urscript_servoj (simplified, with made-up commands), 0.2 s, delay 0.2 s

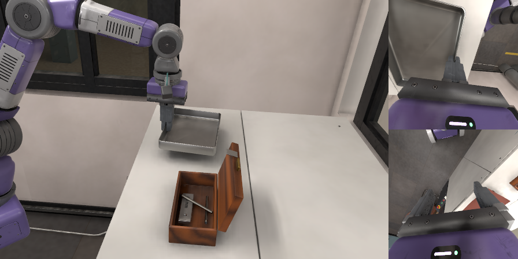R joints -49 42 -22 38 -3 112 30, 427 46 213, 0 0 -100, 0 100 0, 94. L joints 35 5 -15 84 -12 76 83, 269 545 49, -1 -1 -100, -76 -65 1, 2. Torso joints 415. Camera 878 86 469, -64 59 -49, 66 75 4
right: servoj([-0.8501, 0.7403, -0.3776, 0.6652, -0.0504, 1.9568, 0.5270])
right: rq_move(0)
left: servoj([0.6044, 0.0891, -0.2578, 1.4744, -0.2105, 1.3320, 1.4506])
left: rq_move(248)
set_torso([0.415])

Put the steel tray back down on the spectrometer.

right: servoj([-0.8508, 0.7378, -0.3778, 0.6693, -0.0509, 1.9549, 0.5269])
left: servoj([0.6150, 0.1006, -0.2775, 1.5547, -0.2049, 1.2182, 1.5443])
left: rq_move(255)
